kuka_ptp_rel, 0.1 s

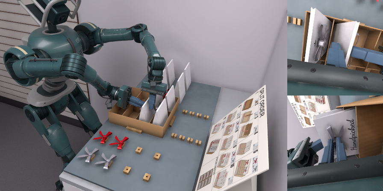R joints 106 -4 -134 109 -164 88 48, 517 35 126, 98 12 -18, -18 -2 -98, 7. L joints 102 18 -108 69 -65 69 -37, 565 43 127, 3 -26 -97, -99 -13 0, 0. Torso joints 338. Base. Camera 971 -745 778, -41 72 -55, 86 50 1

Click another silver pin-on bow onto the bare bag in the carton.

R: PTP_REL {A1 0.00, A2 -0.02, A3 0.02, A4 0.05, A5 0.02, A6 0.07, A7 0.01}
R: GRIP(6.3)
L: GRIP(0.2)
